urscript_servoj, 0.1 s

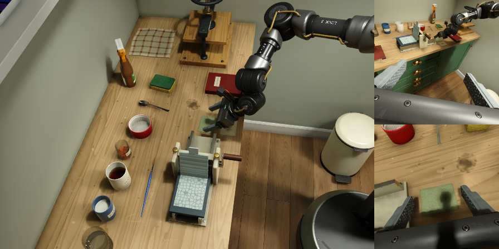R joints 41 73 -66 105 -50 -62 -31, 477 -611 41, 45 -56 -69, -75 -65 4, 89. L joints 65 47 -49 128 -51 10 -96, 445 73 331, 8 -92 -39, -100 -7 -4, 110. Torso joints 846. Camera 924 23 1068, -28 -52 -81, -83 55 -7
servoj([0.7192, 1.2784, -1.1450, 1.8287, -0.8794, -1.0778, -0.5331]) # right
rq_move(49) # right
servoj([1.1386, 0.8287, -0.8532, 2.2410, -0.8848, 0.1659, -1.6756]) # left
rq_move(0) # left
set_torso([0.846])

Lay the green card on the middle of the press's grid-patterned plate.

servoj([0.6955, 1.2651, -1.1836, 1.7693, -0.7169, -1.0605, -0.6518]) # right
servoj([1.1380, 0.8297, -0.8527, 2.2418, -0.8842, 0.1663, -1.6758]) # left
